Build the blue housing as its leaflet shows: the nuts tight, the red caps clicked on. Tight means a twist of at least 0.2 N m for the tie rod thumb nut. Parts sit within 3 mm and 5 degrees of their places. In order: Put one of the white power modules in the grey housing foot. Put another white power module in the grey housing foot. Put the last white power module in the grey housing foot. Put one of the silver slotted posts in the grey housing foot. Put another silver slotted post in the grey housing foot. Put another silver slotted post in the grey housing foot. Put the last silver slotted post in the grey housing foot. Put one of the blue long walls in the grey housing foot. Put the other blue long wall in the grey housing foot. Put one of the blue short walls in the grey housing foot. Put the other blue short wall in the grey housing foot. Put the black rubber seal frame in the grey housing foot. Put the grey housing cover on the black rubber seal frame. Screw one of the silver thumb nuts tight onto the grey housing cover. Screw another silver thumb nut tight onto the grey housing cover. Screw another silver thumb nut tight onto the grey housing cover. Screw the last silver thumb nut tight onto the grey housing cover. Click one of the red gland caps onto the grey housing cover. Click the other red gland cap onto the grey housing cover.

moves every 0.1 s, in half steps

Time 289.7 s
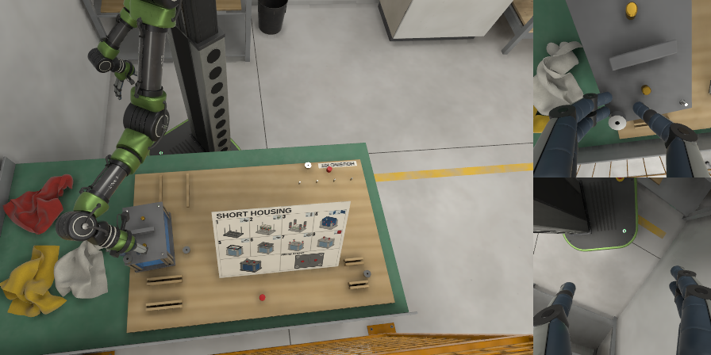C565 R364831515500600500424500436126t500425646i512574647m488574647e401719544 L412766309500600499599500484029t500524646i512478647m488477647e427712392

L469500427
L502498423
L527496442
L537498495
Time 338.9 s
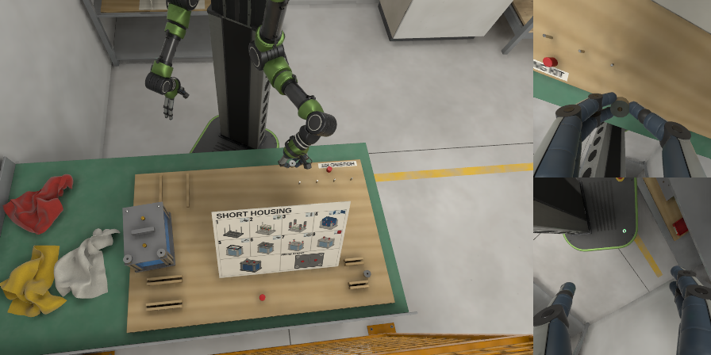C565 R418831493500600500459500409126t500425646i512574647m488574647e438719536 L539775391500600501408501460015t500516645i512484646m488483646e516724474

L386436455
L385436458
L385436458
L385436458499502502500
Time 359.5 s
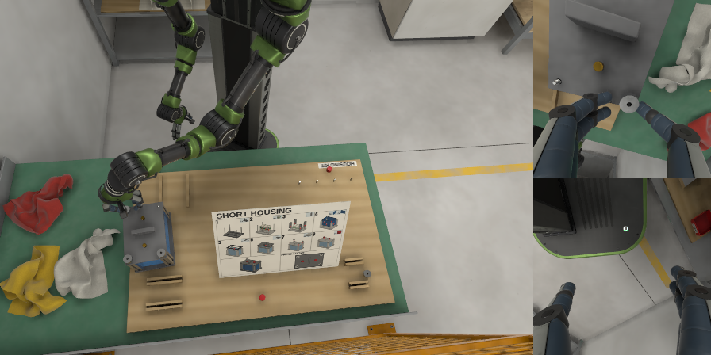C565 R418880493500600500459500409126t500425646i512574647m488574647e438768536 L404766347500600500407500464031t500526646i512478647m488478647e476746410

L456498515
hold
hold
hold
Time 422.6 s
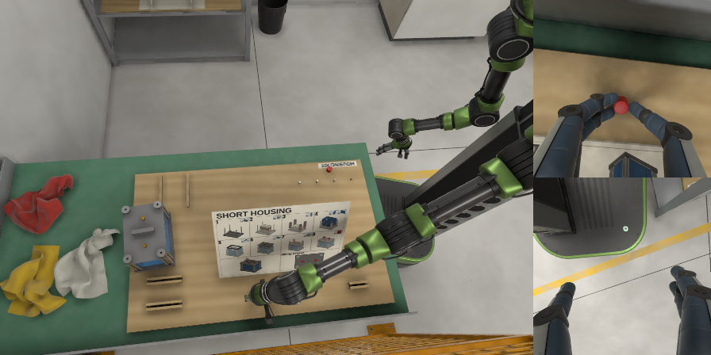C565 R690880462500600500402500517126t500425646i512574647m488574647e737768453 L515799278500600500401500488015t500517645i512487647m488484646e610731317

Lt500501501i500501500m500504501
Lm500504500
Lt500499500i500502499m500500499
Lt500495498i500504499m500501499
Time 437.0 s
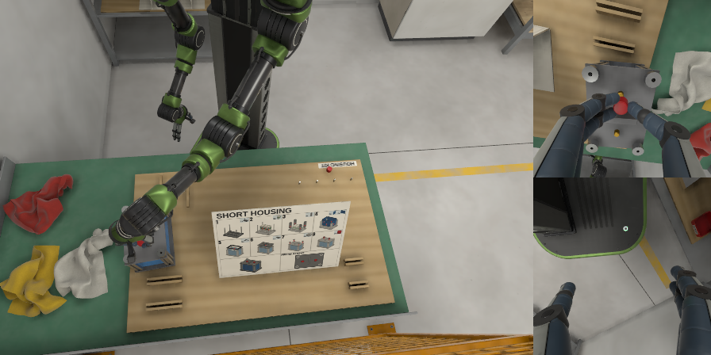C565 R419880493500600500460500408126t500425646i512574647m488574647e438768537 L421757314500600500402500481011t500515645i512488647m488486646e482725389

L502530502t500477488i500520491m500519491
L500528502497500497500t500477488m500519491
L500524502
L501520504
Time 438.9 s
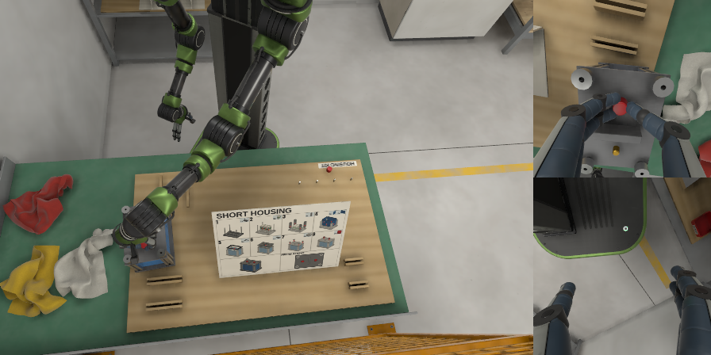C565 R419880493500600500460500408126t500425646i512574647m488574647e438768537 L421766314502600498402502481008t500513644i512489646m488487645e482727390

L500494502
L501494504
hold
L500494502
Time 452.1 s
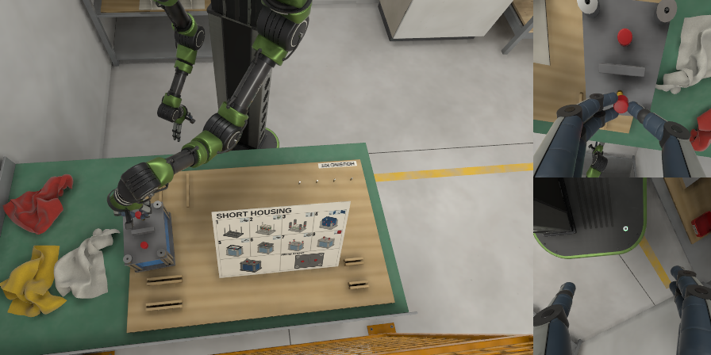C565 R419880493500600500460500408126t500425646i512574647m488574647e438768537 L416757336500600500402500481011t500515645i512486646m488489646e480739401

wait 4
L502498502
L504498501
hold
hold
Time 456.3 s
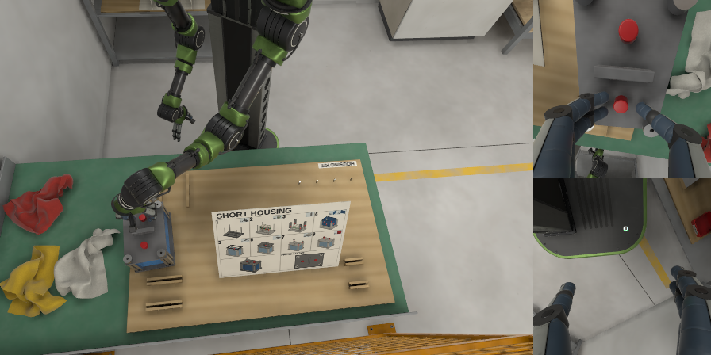C565 R419880493500600500460500408126t500425646i512574647m488574647e438768537 L417765336502600500402502481042t500530645i512472646m488470646e482742403

Lt500504500m500497500
Lm500500501
L502498502
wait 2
L503482503
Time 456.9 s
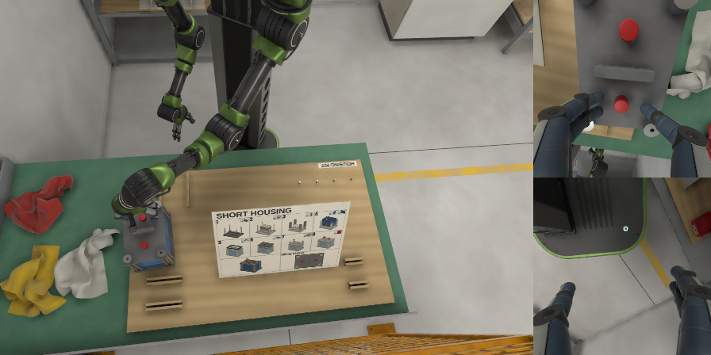C565 R419880493500600500460500408126t500425646i512574647m488574647e438768537 L417765336502600501402502481049t500534645i512467646m488467647e482742403

L505454505
L514424515498500502500
L525408529
L536404543499498504500
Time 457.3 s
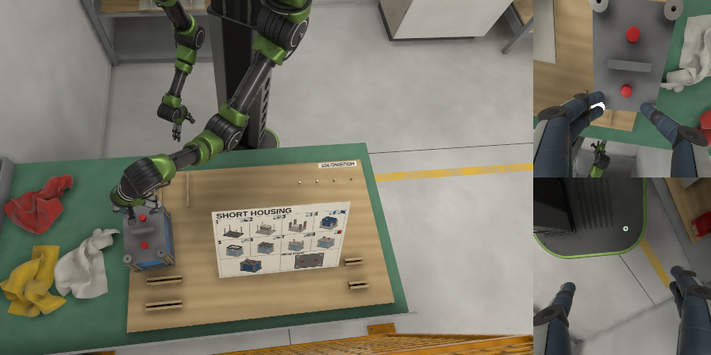C565 R419880493500600500460500408126t500425646i512574647m488574647e438768537 L420753339501600500402501481049t500534645i512467646m488467647e481741402

L544406551499498504500
L546414551499498504500
L544424549498498502500
L538438543
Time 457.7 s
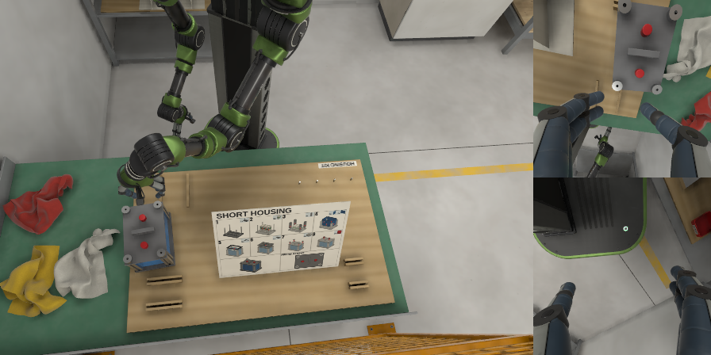C565 R419880493500600500460500408126t500425646i512574647m488574647e438768537 L427738347498600498402498480049t500534645i512467646m488467647e482742402

L531448536500498500500
L522464526500500500500
L514478515
hold
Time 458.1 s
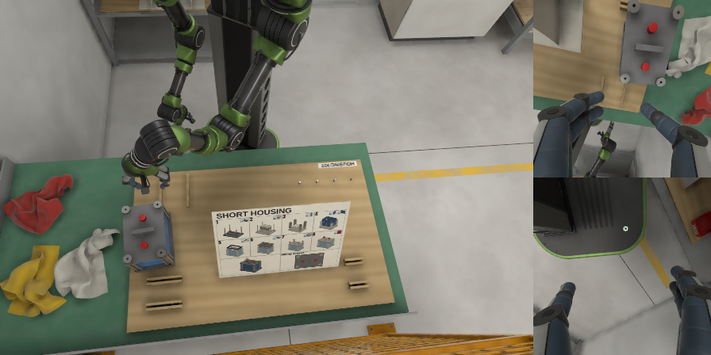C565 R419880493500600500460500408126t500425646i512574647m488574647e438768537 L430733351498600498402497479049t500534645i512467646m488467647e482742402

L503496503500500500500
hold
hold
hold
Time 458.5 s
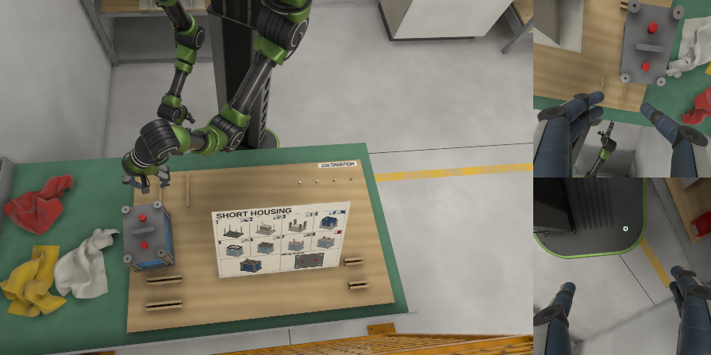C565 R419880493500600500460500408126t500425646i512574647m488574647e438768537 L430732352498600498402497479049t500534645i512467646m488467647e482742402

hold
hold
hold
hold
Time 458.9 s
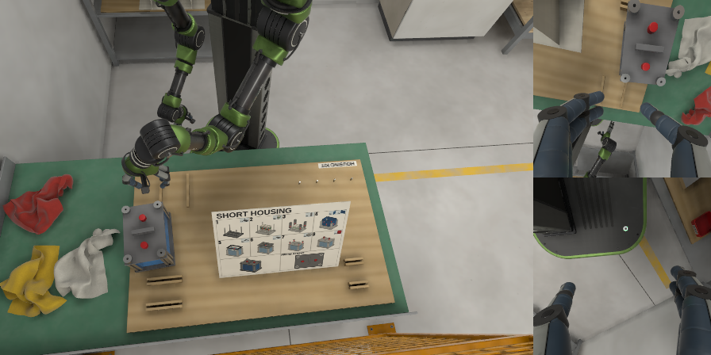C565 R419880493500600500460500408126t500425646i512574647m488574647e438768537 L430732352498600498402498479049t500534645i512467646m488467647e482742402

done
